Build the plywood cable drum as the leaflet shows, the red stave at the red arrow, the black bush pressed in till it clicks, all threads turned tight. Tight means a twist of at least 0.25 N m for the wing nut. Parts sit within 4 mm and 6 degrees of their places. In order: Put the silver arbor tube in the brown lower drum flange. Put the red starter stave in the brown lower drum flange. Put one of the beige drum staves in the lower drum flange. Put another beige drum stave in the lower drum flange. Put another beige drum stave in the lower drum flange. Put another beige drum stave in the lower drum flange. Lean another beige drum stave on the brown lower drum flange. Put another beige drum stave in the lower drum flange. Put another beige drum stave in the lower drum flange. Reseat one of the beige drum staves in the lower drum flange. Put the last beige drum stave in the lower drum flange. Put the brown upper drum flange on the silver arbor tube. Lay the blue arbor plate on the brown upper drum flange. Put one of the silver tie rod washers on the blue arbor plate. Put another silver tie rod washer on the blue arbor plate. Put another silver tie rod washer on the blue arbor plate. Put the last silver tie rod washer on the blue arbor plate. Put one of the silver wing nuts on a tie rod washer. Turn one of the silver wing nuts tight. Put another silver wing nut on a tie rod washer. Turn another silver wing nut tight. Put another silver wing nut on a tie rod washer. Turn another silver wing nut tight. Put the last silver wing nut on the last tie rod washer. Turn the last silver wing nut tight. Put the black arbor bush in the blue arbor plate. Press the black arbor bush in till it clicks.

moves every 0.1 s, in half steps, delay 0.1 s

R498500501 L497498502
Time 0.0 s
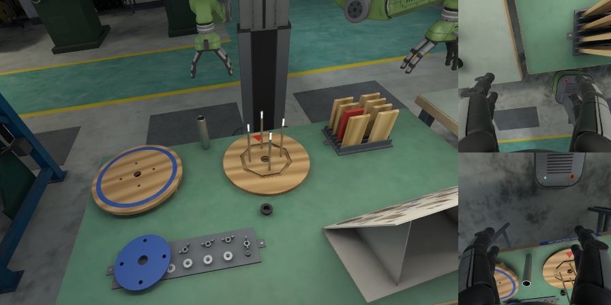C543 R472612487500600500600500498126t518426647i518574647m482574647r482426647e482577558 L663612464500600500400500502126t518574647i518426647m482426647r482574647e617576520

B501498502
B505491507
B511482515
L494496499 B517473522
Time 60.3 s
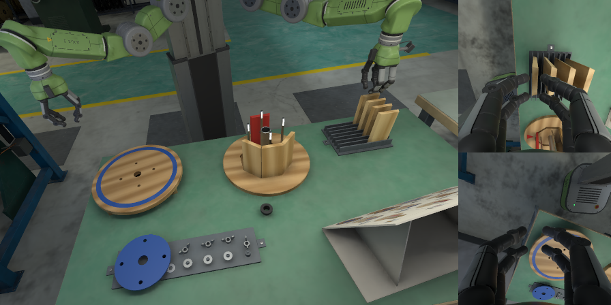C543 R357611423500600500586500551024t519480647i518520646m482520647r482480646e414570470 L613620449500600500515500401016t519516647i518483647m482484647r482517646e553563497

L498534501500498500500
L498528501
L498516501e498520501
L500506503e498514501
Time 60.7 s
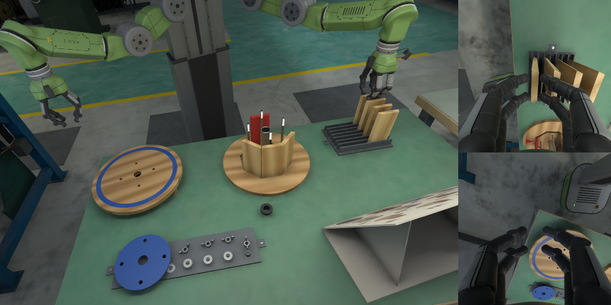C543 R357611423500600500586500551024t519480647i518520646m482520647r482480646e414570470 L613627449500600500515500401016t519516647i518483647m482484647r482517646e552567497

Le498506501
hold
hold
Lt500496500i500504500m500503500r500498501
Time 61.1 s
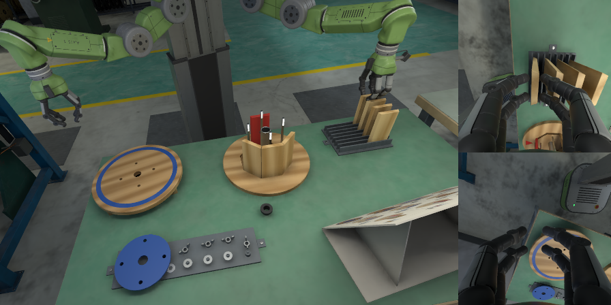C543 R357611423500600500586500551024t519480647i518520646m482520647r482480646e414570470 L613627449500600500515500401016t519516647i518483647m482484647r482517646e552568497

Lt500494500i500506500m500505500r500496501
Lt500494500i500506500m500505500r500495500
Lt500499499i500502499m500502499r500497499
Lt500488494i500517491m500516492r500484492
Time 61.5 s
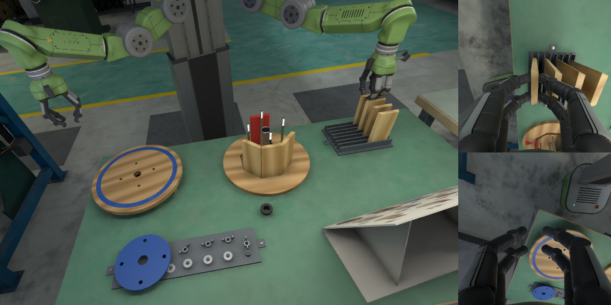C543 R357611423500600500586500551024t519480647i518520646m482520647r482480646e414570470 L613627449500600500515500401009t519512647i518487648m482487647r482513647e552568497

Lt500479488i500530483m500528484r500472484
L498494501t500477487i500532481m500531482r500470482
L498478501t500475486i500535478m500533480r500467480
L498460501t500474485i500537476m500535478r500465478
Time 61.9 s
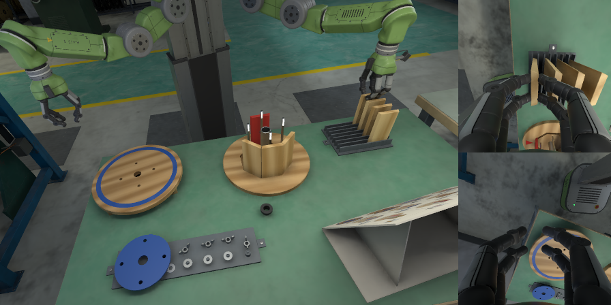C543 R357611423500600500586500551024t519480647i518520646m482520647r482480646e414570470 L613626449500600500515500401005t519510646i518489646m482489645r482511645e552567497

L493446500t500473484i500538475m500536477r500464477
L480444500500498500500
L455456497500494500500i500537475m500535477r500465478
L427470490500490500500i500537476m500535478
